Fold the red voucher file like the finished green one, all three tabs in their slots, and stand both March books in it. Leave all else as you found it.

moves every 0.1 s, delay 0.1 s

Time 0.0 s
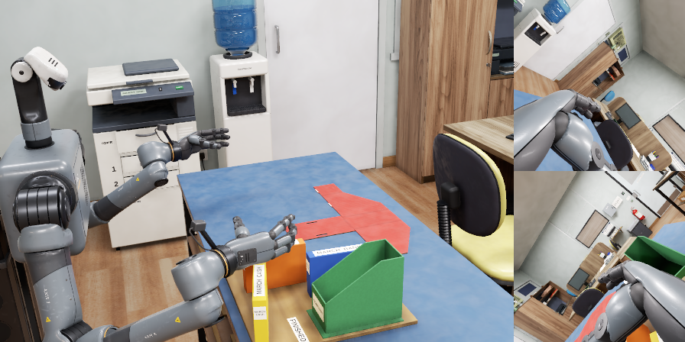C521 R495636531517497598598503483096t517487622i529606624m506607625r482607621e389687499 L464634675599502485485501401096t517513622i529394624m506393625r482393621e342689652

hold
R500498500 L500498500
R500494500e500494500 L500494500e500494500
R500488500e499487501 L500488500e499487499
R499482500e499481501 L499482500e499481499
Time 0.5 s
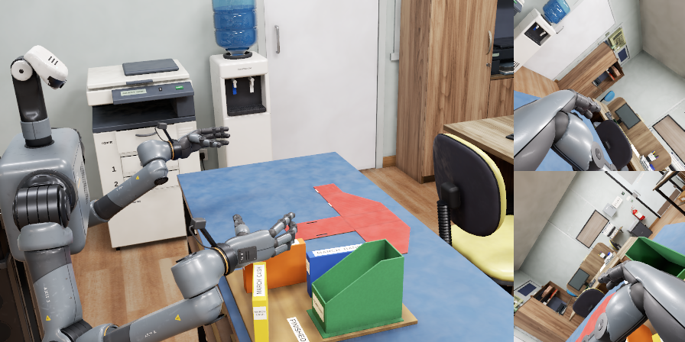C521 R495634531517497598598503483096t517487622i529606624m506607625r482607621e389686499 L464632675599502485485501401096t517513622i529394624m506393625r482393621e343688652

R499478500e500479499 L499478500e501479501
R500473500e502478497 L500473500e504479503
R500475500e502478498 L500476500e503479502
R500479500e500479500 L500479500e500479500
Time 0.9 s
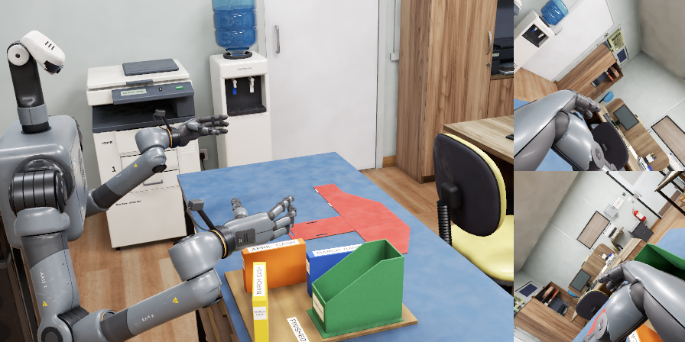C521 R495624531517497598598503483096t517487622i529606624m506607625r482607621e390677498 L464621675599502485485501401096t517513622i529394624m506393625r482393621e343679653

R500481500e500480501 L500480500e500479499
R500480500e500479500 L500479500e500479500
R500479500e500479500 L500479500e500479500
R500479500e500479500 L500479500e500479500
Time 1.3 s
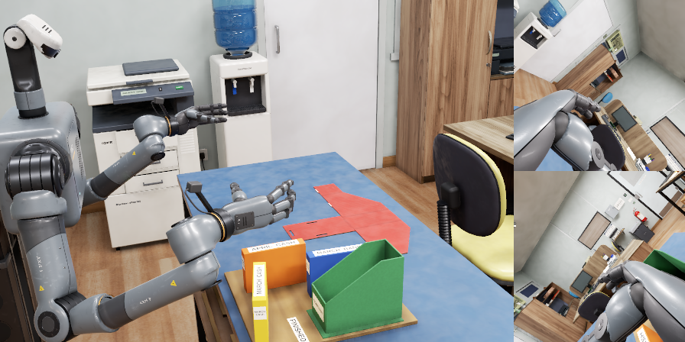C521 R495615531517497598598503483096t517487622i529606624m506607625r482607621e390668498 L464613675599502485485501401096t517513622i529394624m506393625r482393621e343670653

R500479500e500479500 L500479500e500479499
R500478500e500479500 L500479500e500479500
R500479500e500479501 L500480500e500479500
R500480500e500480501 L500480500e499480500
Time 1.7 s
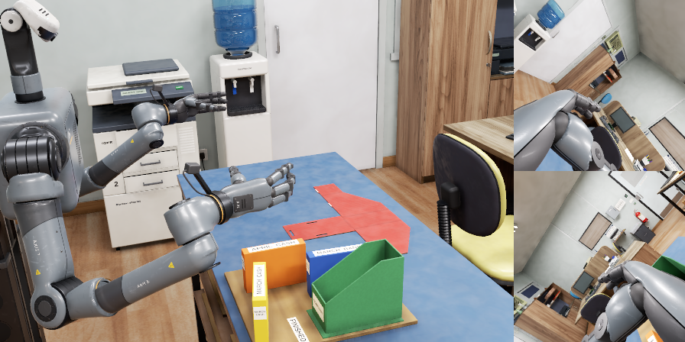C521 R495606531517497598598503483096t517487622i529606624m506607625r482607621e390659498 L464603675599502485485501401096t517513622i529394624m506393625r482393621e344661653

R500480500e500480500 L500480500e500480500
R500480500e499480500 L500480500e500480499
R500481500e499480501 L500481500e499480499
R500485500e498481503 L500484500e496480497
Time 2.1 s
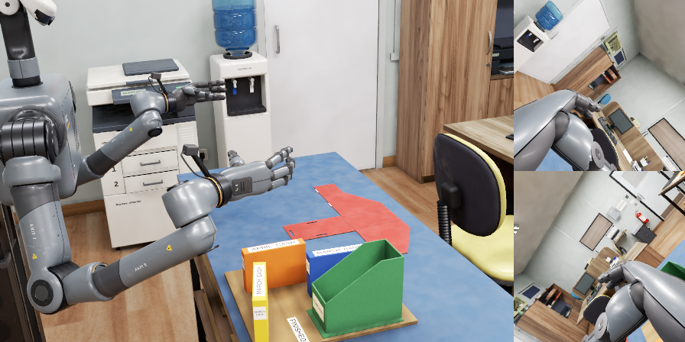C521 R495597531517497598598503483096t517487622i529606624m506607625r482607621e390650498 L464595675599502485485501401096t517513622i529394624m506393625r482393621e344652653

R500490500e497486503 L500490500e496484497
hold
hold
L500499500
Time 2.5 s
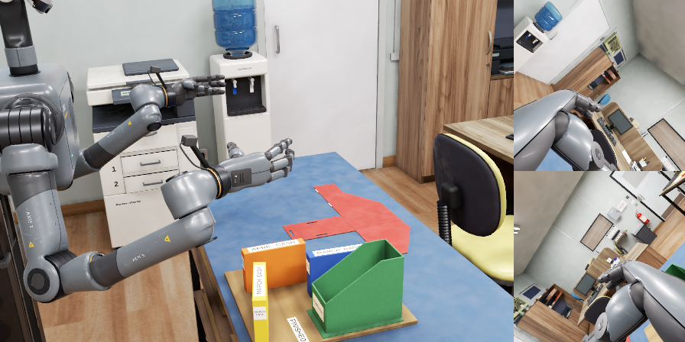C521 R495594531517497598598503483096t517487622i529606624m506607625r482607621e389644499 L464591675599502485485500401096t517513622i529394624m506393625r482393621e342646652

hold
hold
B499500501
B491500506
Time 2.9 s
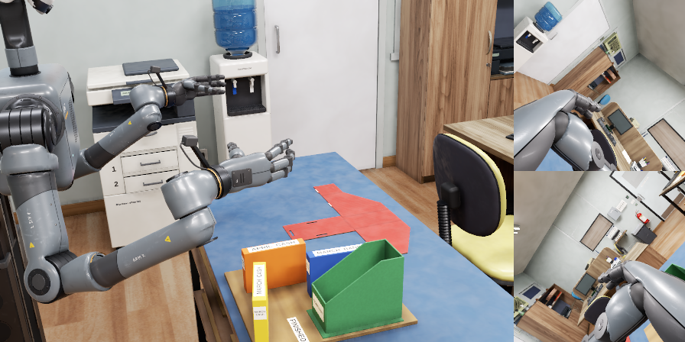C521 R495594531517497598598503483096t517487622i529606624m506607625r482607621e389644499 L464591675599502485485501401096t517513622i529394624m506393625r482393621e342646652

B477500516
R496498500 B462499527
R492496501 L491497500 B451498536
B446498539
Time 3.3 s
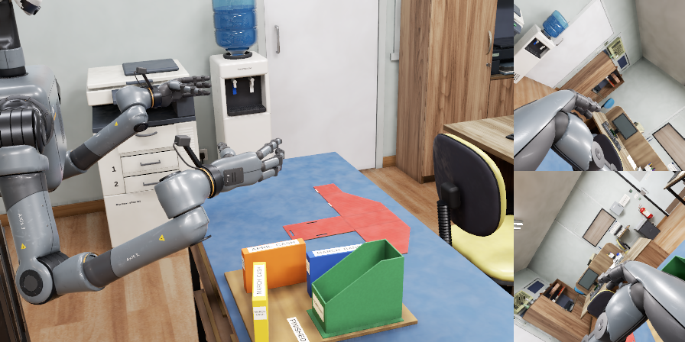C521 R487594537512497599599503489096t517487622i529606623m506607625r482607621e384644499 L448592679600502491491500400096t517513622i529394624m506393625r482393621e330646650

R497498500 L496498500 B445498537
B451498532
B462499525
B476499515
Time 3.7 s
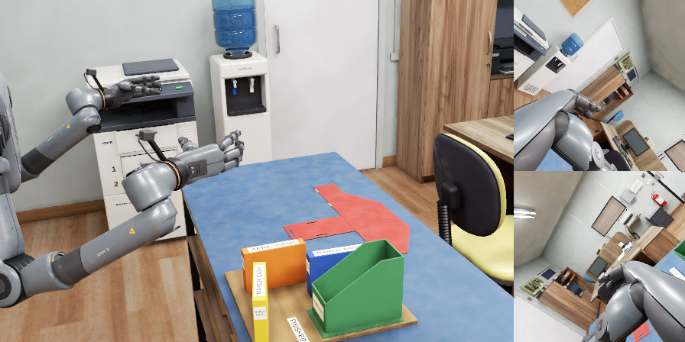C521 R466593546501497600600503499096t517487622i529606623m506607625r482607621e370644497 L412591683600501502502501400096t517513622i529394623m506393625r482393621e299646641

R504502500 L506502501 B491500506
B500500509
B502500521
R503501502 L501501501 B501500539
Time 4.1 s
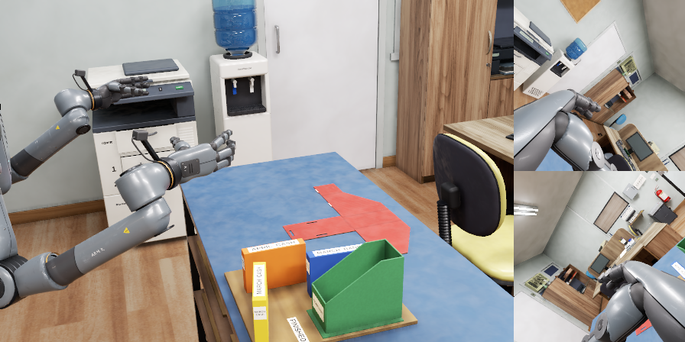C521 R464593549498497600600503502096t517487622i529606623m506607625r482607621e366644496 L406591684600502505505501400096t517513622i529394623m506393625r482393621e292646638

L495499501 B500500553
R496497502 B500500562
B500500568
L501500501 B500500572
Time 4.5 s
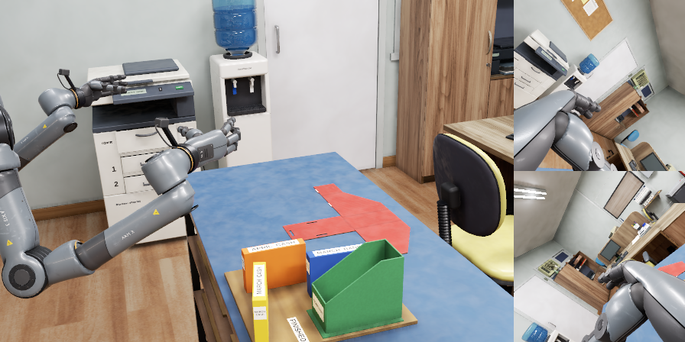C521 R465593574482497598598503518096t517487622i529606623m506607625r482607621e376644505 L385591697598502521521501402096t517513622i529394623m506393625r482393621e281646634

B500500574
R499500500 B500500573
B500500569
B500500561
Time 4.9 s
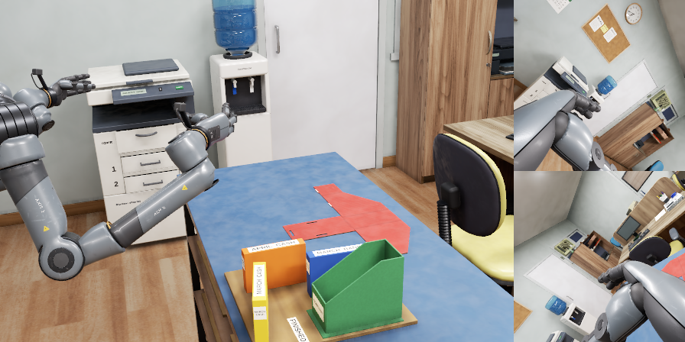C521 R459593607460497592592503540096t517487622i529606623m506607625r482607621e387644520 L354591710591502542542501409096t517513622i529394623m506393625r482393621e267646625

B501500551
R502500499 L502500499 B501500539
B500500526
R501500498 B500500511
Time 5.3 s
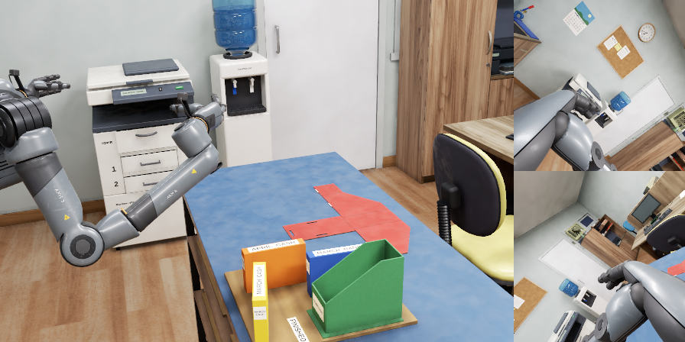C521 R452593628448497585585503552096t517487622i529606623m506607625r482607621e394644532 L333591715584502555555501416096t517513622i529394623m506393625r482393621e258646617

R500500497 L501499499 B506500502
B518500499
B532500500
B544500502
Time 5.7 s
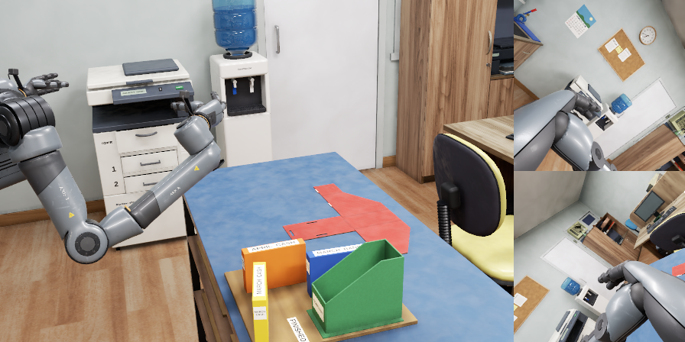C521 R453593631447496585585502553096t517487622i529606623m506607625r482607621e396644536 L333590717583501556556501417096t517513622i529394623m506393625r482393621e259646619

B553500503
B558500504
B559500504
B556500503
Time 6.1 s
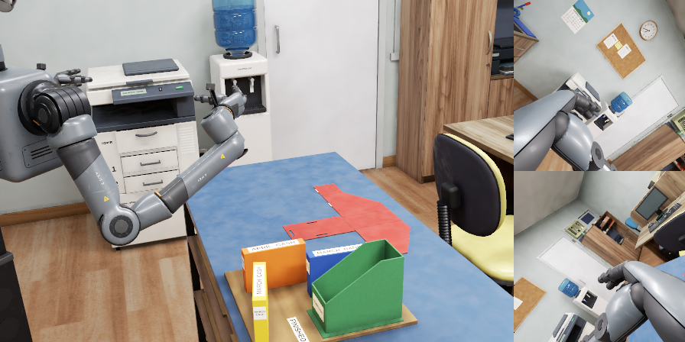C521 R468594652446497584584503554096t517487622i529606623m506607625r482607621e409644554 L347591738583502556556500417096t517513622i529394623m506393625r482393621e271646636

B549500503
B538500502
B525500501
B511500500
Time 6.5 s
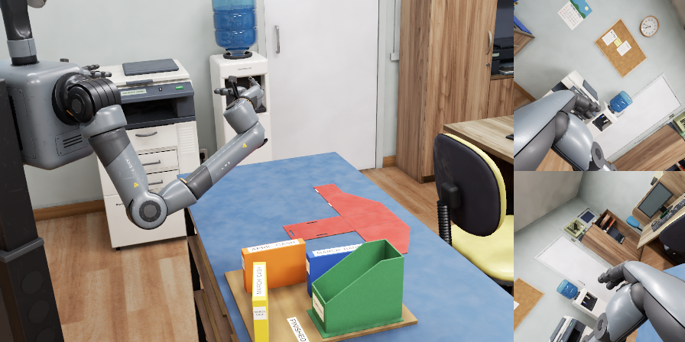C521 R479594670446497584584504554096t517487622i529606623m506607625r482607621e422644573 L358592755582502557557500418096t517513622i529394623m506393625r482393621e283646653

hold
hold
hold
hold
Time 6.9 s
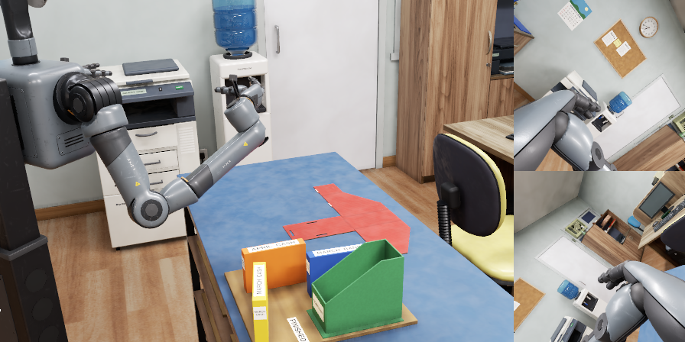C521 R479593670445497584584503555096t517487622i529606623m506607625r482607621e423644575 L358591754582502557557501418096t517513622i529394623m506393625r482393621e285646655

hold
hold
hold
hold
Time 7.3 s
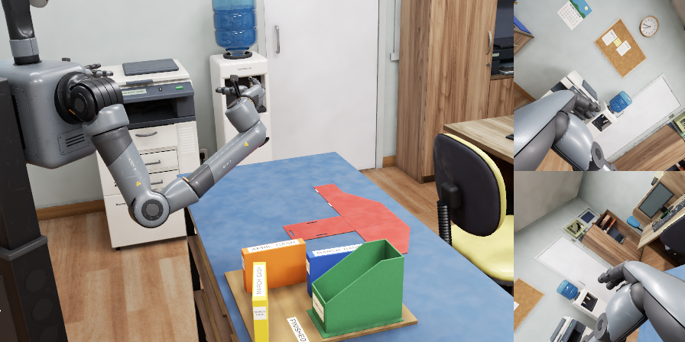C521 R479594670446497584584503554096t517487622i529606623m506607625r482607621e423644575 L358591755582502557557501418096t517513622i529394623m506393625r482393621e285646655

hold
hold
Rt500497499i500504498m500501499
Rt500490495i501512494m500508496r500504498
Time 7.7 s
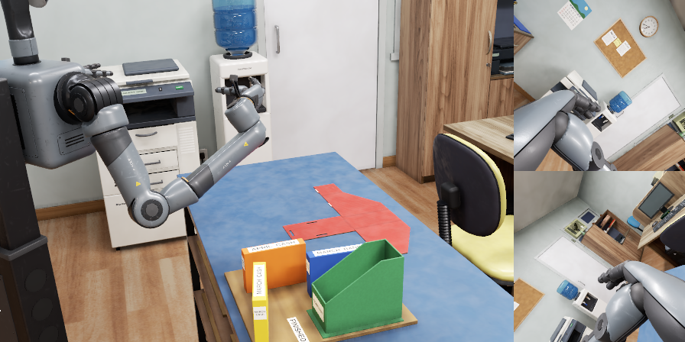C521 R479593670446497584584503554096t517487622i529606623m506607625r482607621e423644575 L358591755582502557557501418096t517513622i529394623m506393625r482393621e285646655

Rt500482490i502518489m500516490r499512493
Rt500481487i502521484m500517488r498515490
Rt500486490i502516487m500515488r498515489
Rt500492493i501507492m500510492
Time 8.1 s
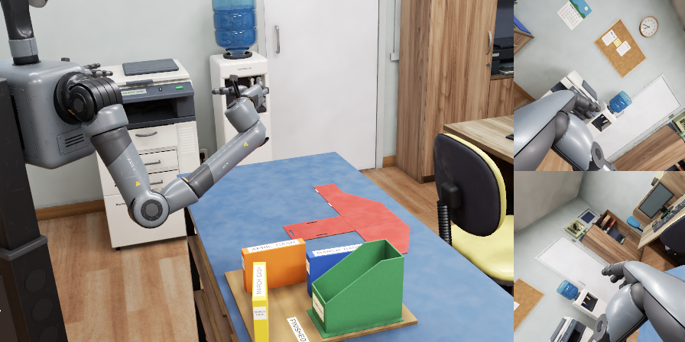C521 R479593670446497584584503554096t517468611i531624613m506623614r481620613e423644575 L358591755582502557557501418096t517513622i529394623m506393625r482393621e285646655

Ri500503496r499509493
Ri500501498
hold
Le489496507
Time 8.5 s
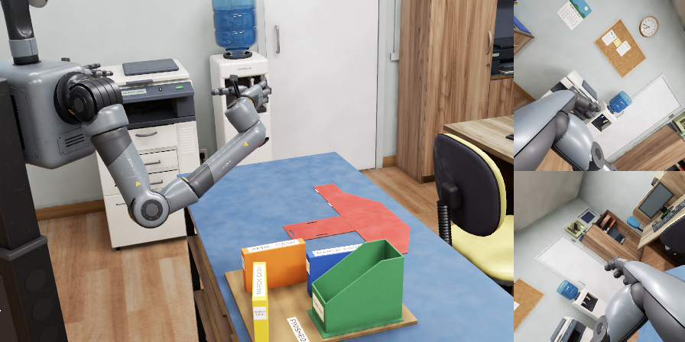C521 R479593670446497584584503554096t517463606i532629607m506631608r480630605e423644575 L358591755582502557557501418096t517513622i529394623m506393625r482393621e285646655

Rr500500499 Le477490515
L500501500e472486518
Le472484519
Le473482519
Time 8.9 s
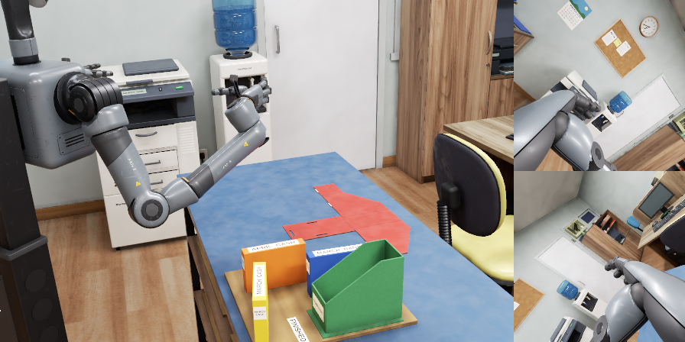C521 R479593670446497584584503554096t517463606i532629606m506631608r480630604e423644575 L358591755582502557557501418096t517513622i529394623m506393625r482393621e277642660

Le474480520
R507495498504500507500 L503504499500502502500t500496501i500504501m500505500r500505500e477481516
R520484496511501521500 L507513497500504506500t500490502i499510501m500511500r501511500e483485509
R530477493516502532500 L509519496500506510500t500490501i499511501m500512500r501512500
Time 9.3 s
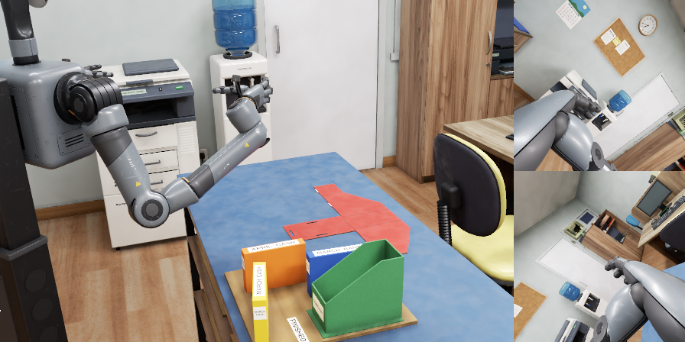C521 R481591669447488584584508554096t517463606i532629606m506631608r480630604e423644576 L359592754583503555555502417096t517510623i529397624m506396625r482396621e266634668

R534478491518501535500 L510520495500506511500t500488500i499512500m500512500r501512500
R535481490519500534500 L510520494500506510500t500489500i499511500m500512500r501512500
R534484489518500533500 L510520493501507509500t500488500i499511500m500512500r501512500
R534487488518499532500 L509520493501507510500t500486500i499511500m500512500r501512500e490490502
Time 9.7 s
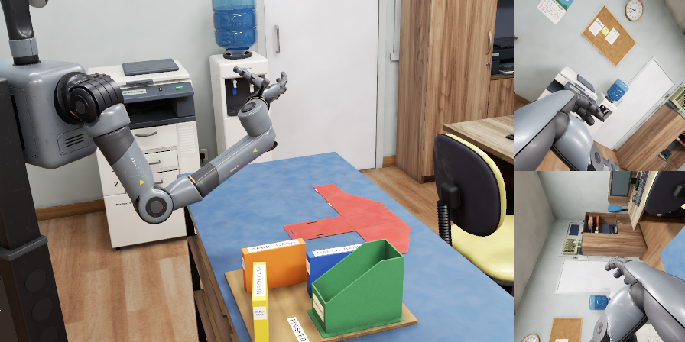C521 R497581666465444575573534559096t517463606i532629606m506631608r480631604e425645583 L364602752586516548547510412066t517495624i527413625m506412625r484413621e261630669

R536490486519498532500 L508520493501507510500t500488500i499511500m500512500r501512500e490489504
R538494485520497534500 L509520493501507509500t500490500i499511500m500510500r501507500e491490504
R538498485520496534500 L509520492502507509500t500498500i500505500m500505500r500505500e493491504
R537500485521495532500 L509520491502507509500t500498500i500503500m500503500r500503500e493491504
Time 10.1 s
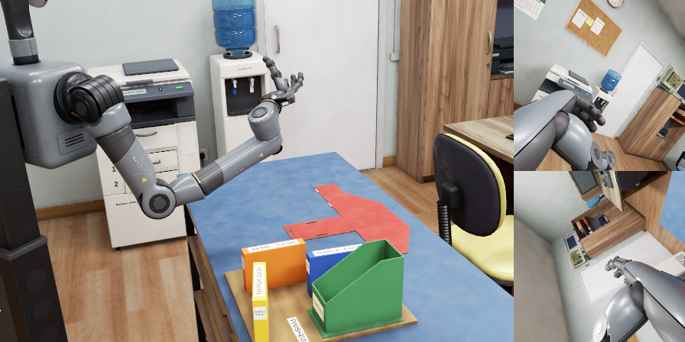C521 R514576659499416554549547574096t517463606i532629606m506631608r480631604e426644590 L368611749588528539535517408039t517482624i526426625m506426625r485425621e257626670

R536504486520495531500 L508523490502508510500t500497500e493491504
R535508486520496530500 L508524489502508510500t500497500i500503500e494492503
R536511485521496531500 L507522489502508509500t500489498i499508499m500504499e495493503
R537516485522496532500 L507520489503508508500t500499500i500500499m500501500e495494503
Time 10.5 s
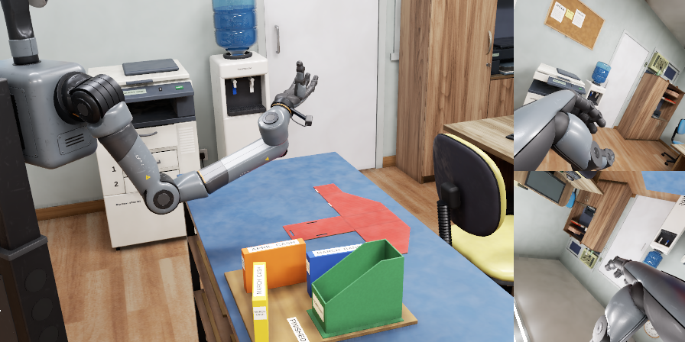C521 R529577653532411532525541588096t517463606i532629606m506631608r480631604e428643595 L371620745587539531523524406035t517479624i526428625m506428625r485428621e255623671

R538520484523498532500 L506520488503508507500i500498500m500499500e496494502
R537525483523500532500 L506519488503507507500
R536529483523501532500 L506517488504507506500m500499500
R535534483524502532500 L506515488505507505500
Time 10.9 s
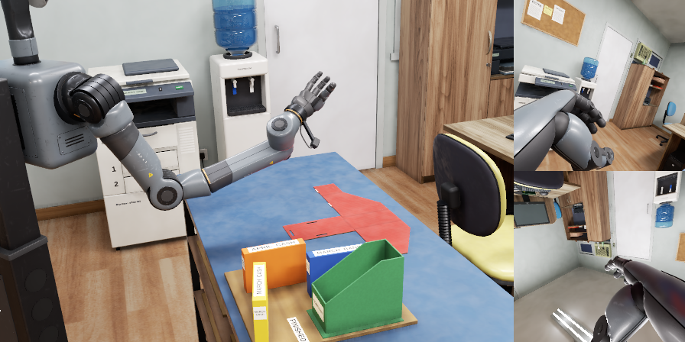C521 R550589644576435503506513599096t517463606i532629606m506631608r480631604e430642599 L374630739584548523508531405033t517478624i526429625m506428624r485428621e253621672

R531538484524503531500 L506514487506508505500
R527540486523504530500 L506512487507508504500
R522540489523504529500 L506509488508507502500
R518542491523504528500 L505507487509506501500e505512481
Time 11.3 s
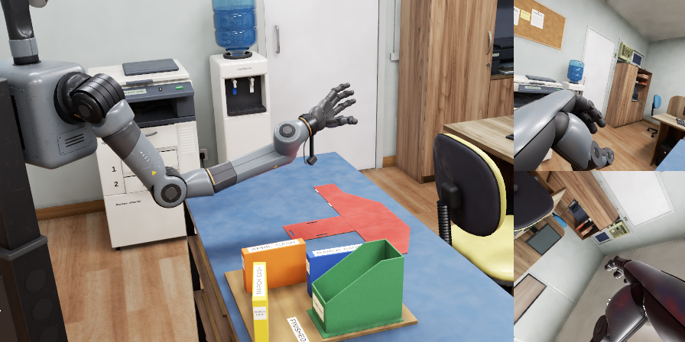C521 R564607637596478483513482597096t517463606i532629606m506631608r480631604e432640599 L377636733583552519495540409033t517478624i526429625m506428624r485428621e253622670

R515546493524505529500 L504506486510506500500e507516474
R511546495525506529500 L504504487511505499500e514523462
R506546497525506527500 L504505488511504500500e510515473
R503545500524506526500 L502506488511503500500e491488513
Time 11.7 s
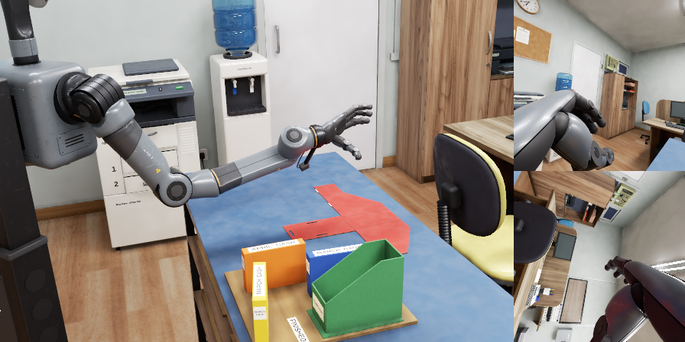C521 R569628634593528477534458584096t517463606i532629606m506631608r480631604e436639595 L379638728585549520489554417033t517478624i526429625m506428624r485428621e257630658

R499544503522507526500e506497499 L501505488512504499500e482473538
R495543504521510526500e504497506 L500503489514504499500e485470544
R492545501520514527500e500497518 L498504488515502500500e492477532
R489545496517518527500 L497504486517500501500e497489515
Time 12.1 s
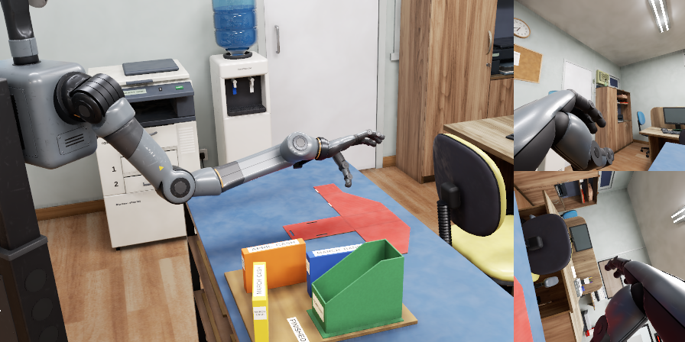C521 R568649635571568481563452561096t517463606i532630606m506631608r480631604e438638596 L380640723586545526485570430033t517478624i526429625m506428624r485428621e253622668

R485543492514522526500 L497504486516499502500
R482539489511526525500 L496505488515498503500
R478533488508530523500 L495507490514497504500
R475528486506533520500 L494508491513496505500
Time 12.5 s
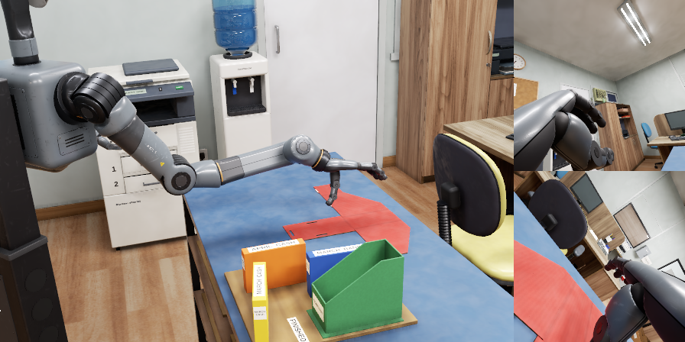C521 R561667631537591480590470531096t517463606i532630606m506631608r480631604e437635608 L378642718584541537484582446033t517478624i526429625m506428624r485428621e252620671

R473522485503535516500 L494508491513496505500
R473516483501536513500 L494507491514496505500
R473511484499535509500 L494507491514495506500
R473506485496534507500 L493507492512494506500
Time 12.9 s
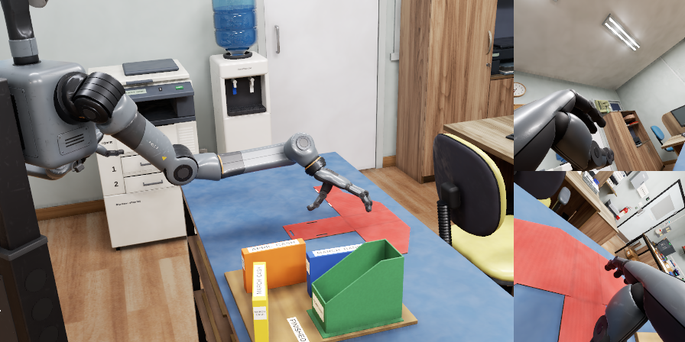C521 R547678624498597478596496472096t517463606i532630606m506631608r480631604e438632616 L375646714577538552479591465033t517478624i526429625m506428624r485428621e251621667

R473502486494534504500 L493506493511495505500
R477499487494530502500 L494504495509496504500
R487498492495517501500 L497502497505498502500
R497498497
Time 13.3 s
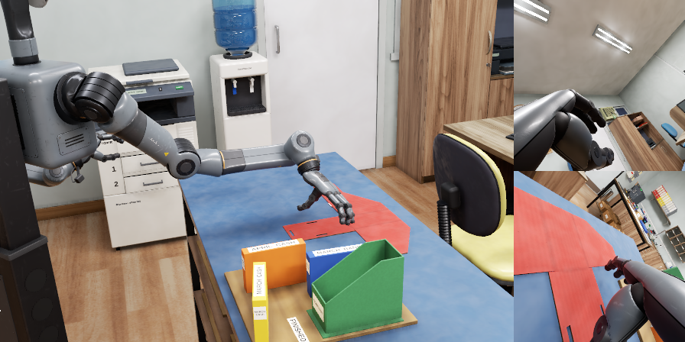C521 R536679619483596477576498435096t517463606i532630606m506631608r480631604e440628620 L372648712570534562475594476033t517478624i526429625m506428624r485428621e251622662

hold
hold
R500499500500500500500
R500500500
R500502500
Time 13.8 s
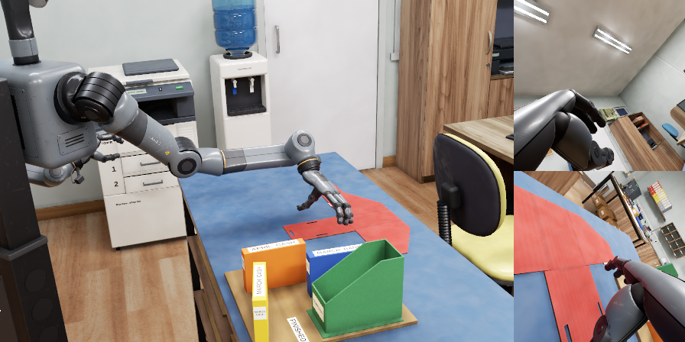C521 R535679618481595475573497432096t517463606i532630606m506631608r480631604e441628620 L372648712570534563475594478033t517478624i526429625m506428624r485428621e251622662

R501504500
R501505500
R501505500
R501505500
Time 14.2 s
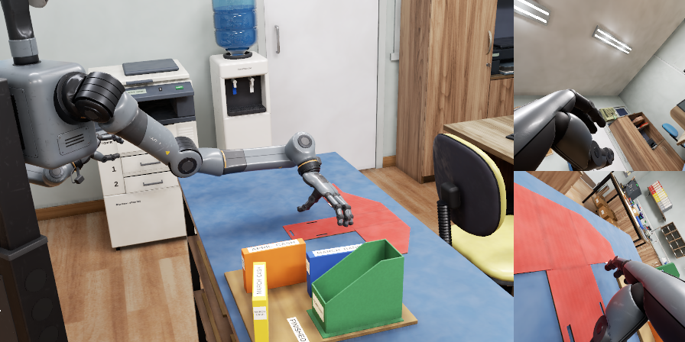C521 R535680618481595476573497432096t517463606i532630606m506631608r480631604e441627620 L372648712570534563475594477033t517478624i526429625m506428624r485428621e251622662

R501505501
R501505501
R500505501
R500505500
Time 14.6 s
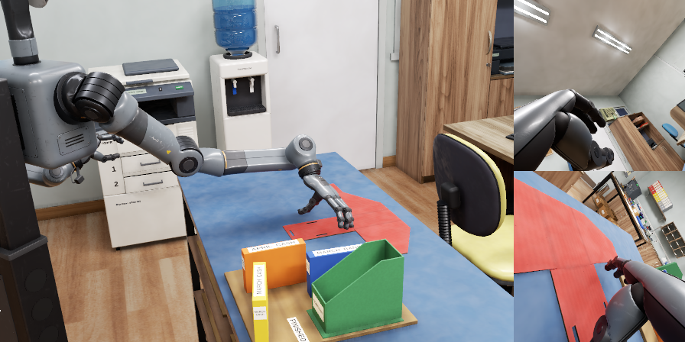C521 R536683619481595475573497432096t517463606i532630606m506631608r480631604e442627620 L372648712570534563475594477033t517478624i526429625m506428624r485428621e251622662

R500505500
R500505500
R500506501
R500505501
